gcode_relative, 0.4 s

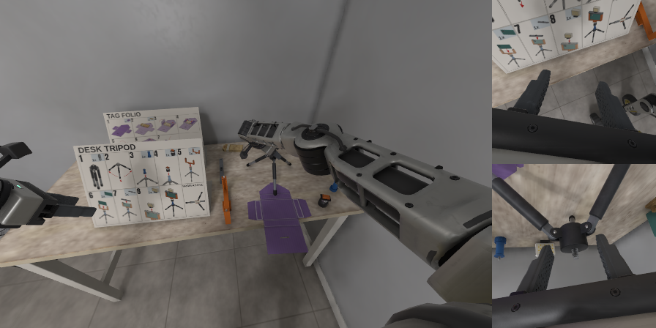R 654 -278 897, 25 -62 -75, 93 38 -1, 56. L 433 305 1012, 40 -32 -86, -62 -78 0, 60. Base. Head -14 41. Camera 122 -20 1339, 73 -18 -66, -24 -97 0

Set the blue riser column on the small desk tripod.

T1 G91 G1 X0.5 Y0.2 Z-0.8 A0.0 B-0.2 C0.0 S56.1
